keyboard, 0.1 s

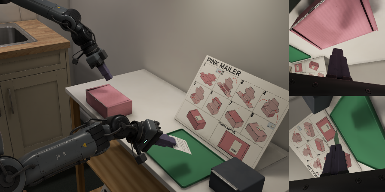R 104 615 878, 82 46 33, -51 85 10, 0. L -139 584 1314, 52 85 -9, 18 0 98, 0. Base. Camera 726, 1 46 89, 100 -3 0

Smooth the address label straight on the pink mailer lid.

R> a14 r1 w19 e1 j3 x1 L> d1 f1 s1
